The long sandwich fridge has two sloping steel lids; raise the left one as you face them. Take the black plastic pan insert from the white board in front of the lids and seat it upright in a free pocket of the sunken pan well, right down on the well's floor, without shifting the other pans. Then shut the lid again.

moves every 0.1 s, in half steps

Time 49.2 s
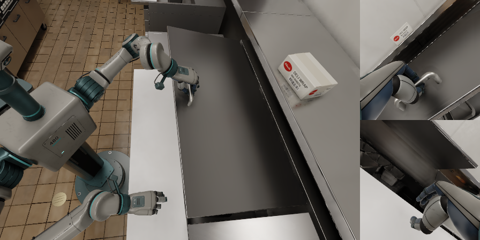C559 R494685269539592504592461509040t515520622i523575623m506575623r491532578l482532570e384650212 L523638363520598502402520490000t516450618i520441622m504449619r488445618l472438608e458637430

R432490489502500496500 L474604497
R453494493500498496500 L480608498500500500500t504473482m501506498l500504499
R476498497 L488610497499500494500
L494614499501498490500
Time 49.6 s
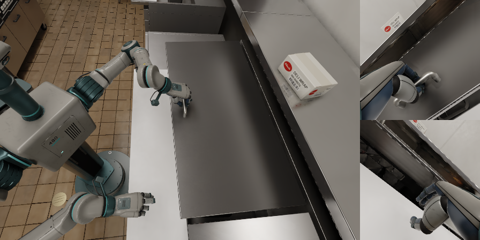C559 R486684267541591504591459509040t515520622i523575623m506575623r491532578l482532570e374651210 L520657363523597502403523491000t516449618i521441622m504450619r488446618l472439608e455650435

L502614500503498488500t504473482l500501500
L508612501503500486500
L514606501502500482500l501501500
L516594500502500482500l501502500
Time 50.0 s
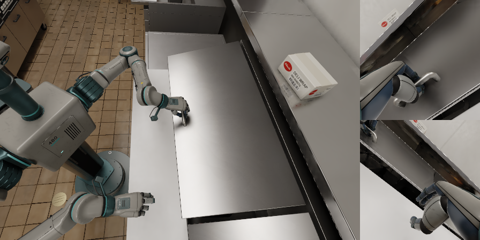C559 R485684267541591504591459510040t515520622i523575623m506575623r491532578l482532570e374651210 L523681363537593504408538491000t516450618i521442622m504451619r488447618l472439608e449661439

L516576500501500488500l501503500
L514560501501500492500i498524490
L512546501502500496500l501505499
L512544501500500500500l501506499
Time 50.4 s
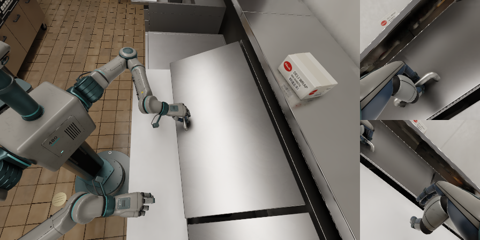C559 R485684267541591504591459510040t515520622i523575623m506575623r491532578l482532570e374651210 L527691364544590504411545491000t516450618i522442622m504451619r488447617l472439608e447664440

L514542501t504471481
L512536501500500502500i498523490l501503499
L508524499m500503499
Li498522491l501502500
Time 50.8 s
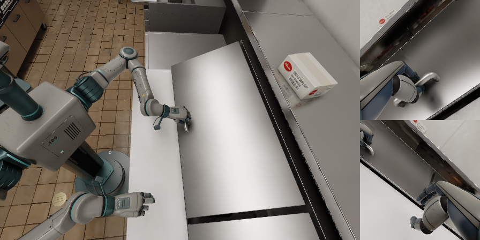C559 R485684267541591504591459510040t515520622i523575623m506575623r491532578l482532570e374651210 L529697364546588503412547492000t516451619i521443622m504451620r488447617l472441607e447664440

Ll501500500
hold
Lm501504498l502505499
hold
R504502498
R508504497
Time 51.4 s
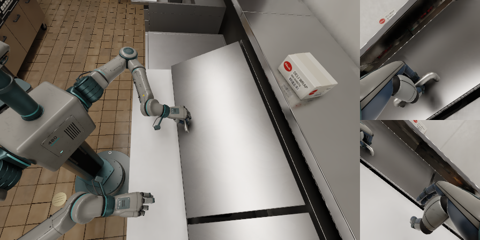C559 R485684267541591504591459510040t515520622i523575623m506575623r491532578l482532570e374651210 L529697364546589503412546491000t516451619i521443622m505451620r488447617l472441608e447664440

R510506499 Lm500503498l501502500
R508506499
hold
Ll502505499
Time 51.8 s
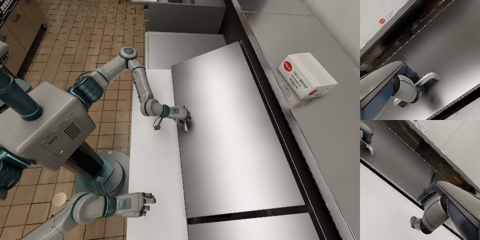C559 R486685267541591504591459510040t515520622i523575623m506575623r491532578l482532570e375651210 L529697364546589504412546491000t516451619i521443622m505451620r488447617l472440608e447664440

hold
L504520500t503475485i498519493l501505499
L502510500501498506500t501489495i499508498m500501500l500501500
L496496498501498508500t500501500i499499500m500499500r500499500l500499500
L496492498t499503500i498497501m500497500r500497500l499497500
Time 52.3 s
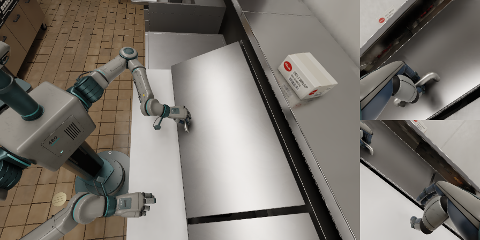C559 R486685267541591504591459510040t515520622i523575623m506575623r491532578l482532570e375651210 L529697364545589504411545491000t516452619i522442622m504451620r488447617l472440608e447664440

R500498498 L496492498t499504500i499495501m500495500r500495500l499495500
Lt499517501i500487501m500482502r500485501l499488500
L496496500t499534501i499478501m500473503r500478502l499480499
L494486501t499543500i500473500m500470503r500471502l501477496
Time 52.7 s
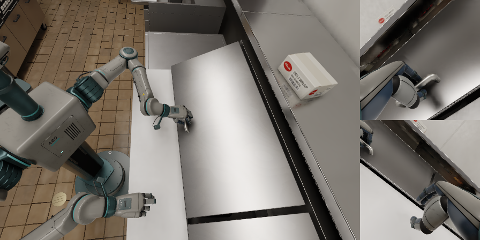C559 R486684267541591504591459510040t515520622i523575623m506575623r491532578l482532570e374651210 L528695364544590504411544491022t516469621i522429624m504435622r488433619l471428608e447664440

L486470499500500504500t499527501r500481501l500483496
L476450499499500510500t500511500i500490499m500486500r499486500l501490497
L470436499498500518500t500500501
L462424502498500522500t500499500
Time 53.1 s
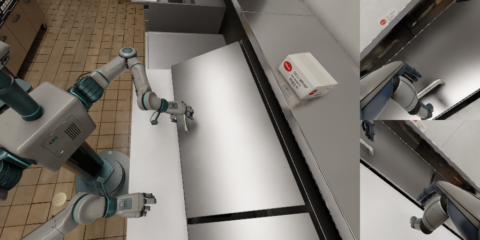C559 R486685267541591504591459510040t515520622i523575623m506575623r491532578l482532570e375651210 L523685363537593503408537491069t515496622i521410623m504412623r487411620l472410604e447664440

L456418507498500522500
L453420509500500518500
L451422511501500512500
L459436510501500508500
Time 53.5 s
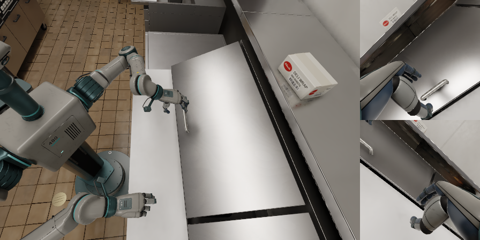C559 R486685267541591504591459510040t515520622i523575623m506575623r491532578l482532570e374651210 L512668365526597502404526490070t515495622i521410623m504410623r487410619l472410604e449661439

L471454507
L486476503
hold
hold
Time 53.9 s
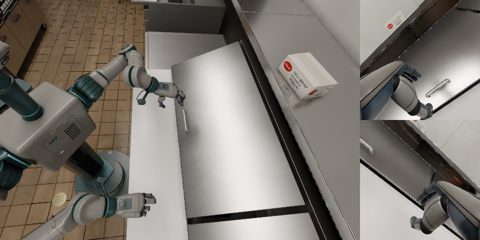C559 R486685267541591504591459510040t515520622i523575623m506575623r491532578l482532570e374651210 L508661366524597502403524490070t515495622i521410623m504410623r487410619l472410604e450659439

hold
hold
hold
hold
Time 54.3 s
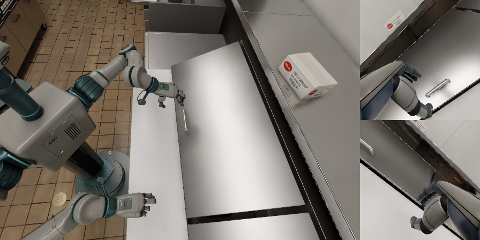C559 R486685267541591504591459510040t515520622i523575623m506575623r491532578l482532570e374651210 L508661366524597502403524490070t515495622i521410623m504410623r487410619l472410604e450659439

hold
hold
hold
hold
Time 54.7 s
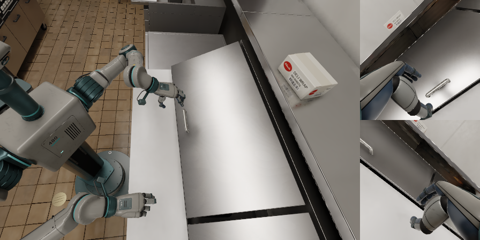C559 R486685267541591504591459510040t515520622i523575623m506575623r491532578l482532570e374651210 L508661366524597502403524490070t515495622i521410623m504410623r487410619l472410604e450659439

done
